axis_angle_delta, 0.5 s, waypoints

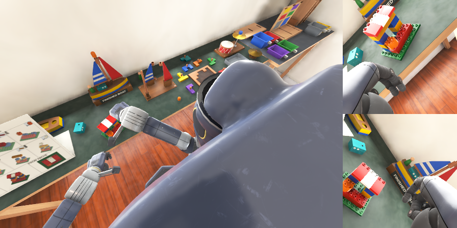R 435 -97 193, 21 -13 -97, 97 18 18, 36, tips 15 11 113, 15 82 113, 6 43 74, -10 40 66, -21 39 59. L 379 99 45, 0 0 -100, -91 42 0, 42, tips 15 -18 124, 24 -75 125, 6 -76 125, -10 -41 66, -21 -39 60. Base. Camera 77 -48 725, 34 -37 -87, -73 -68 0

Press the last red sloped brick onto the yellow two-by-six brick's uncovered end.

right position: -0.1 -0.2 0.0; rotation: -0.82 0.58 -0.05 0.3; gripper: 3.6; thumb: 0.0 0.0 0.0; index: 0.0 0.1 0.0; middle: 0.0 0.0 -0.1; ring: 0.0 0.0 -0.1; little: 0.0 0.0 0.0
left position: 0.0 0.0 0.0; rotation: -0.39 0.42 0.82 0.2; gripper: 4.2; thumb: 0.0 0.0 0.0; index: 0.0 0.0 0.0; middle: 0.0 -0.1 0.0; ring: 0.0 0.0 0.0; little: -0.1 0.0 0.0
base: 0.0 0.0 0.0
